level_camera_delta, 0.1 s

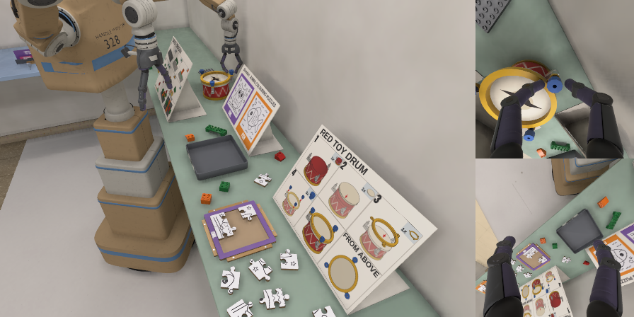R -255 426 846, 0 100 0, 36 0 93, 126, tips 0 -74 146, 0 74 147. L -45 648 1554, 0 100 0, 98 0 -18, 32, tips 0 25 146, 0 -24 146. Base. Camera 765, -1 63 78, 100 2 0

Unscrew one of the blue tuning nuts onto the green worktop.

R500500500t500500500i500500500 L500500500500500501501t500499500i500500500
